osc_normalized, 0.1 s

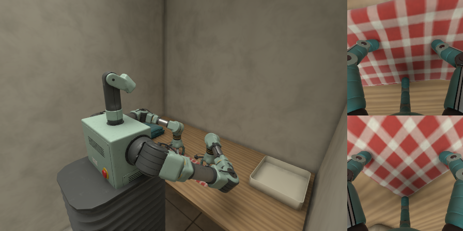R 526 -184 815, 0 0 -100, 96 26 0, 125, tips 0 -71 147, 61 35 147, -61 35 146. L 505 82 816, 0 -1 -100, -35 94 -1, 100, tips 0 58 147, 50 -28 147, -51 -29 147. Base. Camera -260 -601 1531, 68 64 -36, 69 -72 2

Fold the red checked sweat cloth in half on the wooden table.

[0.023, 0.009, -0.001, 0.001, 0.000, 0.038, -0.76, 0.000, 0.000, 0.000, 0.000, 0.000, 0.000, 0.000, 0.000, 0.000, -0.023, -0.003, -0.001, 0.014, 0.009, 0.045, -0.41, 0.000, 0.000, 0.000, 0.000, 0.000, 0.000, 0.002, -0.006, -0.001, 0.000, 0.000, 0.000]
